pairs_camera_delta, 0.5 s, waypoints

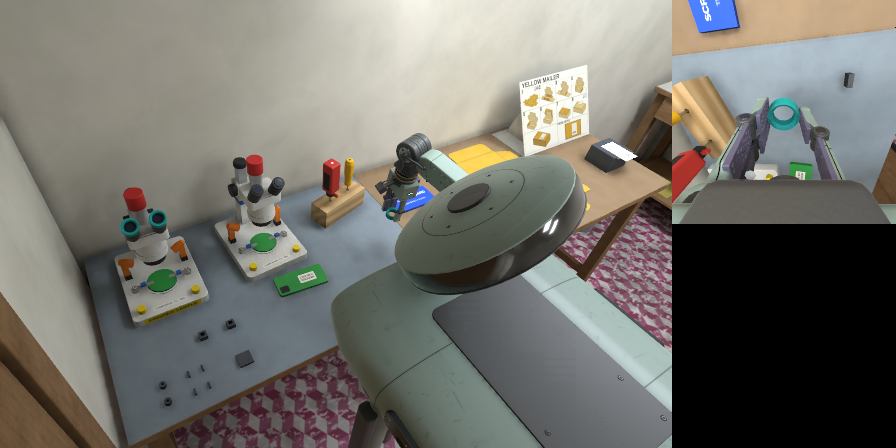R 173 -40 1341, -11 62 78, 41 74 -53, 37. Base. Camera 1036, 6 -72 -69

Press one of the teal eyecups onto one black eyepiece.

position x=-155 y=-40 z=-131 rotation rx=+10.1 ry=-6.5 rz=+1.1 grip=-37
